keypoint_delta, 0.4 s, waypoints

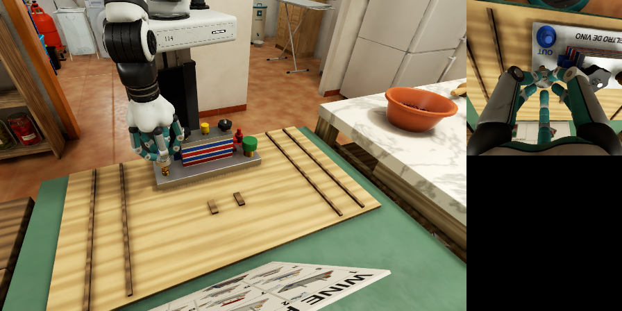R -168 366 463, 4 100 4, 89 -2 -45, 27, tips 0 -21 146, 21 -7 146, 13 18 146, -12 17 146, -21 -7 146. Base. Camera 481, 2 63 78, 100 -3 0

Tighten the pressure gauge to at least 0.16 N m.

R492495491539498505491498530t500516490i477507485m486480484r514480484l523508485 B500500500
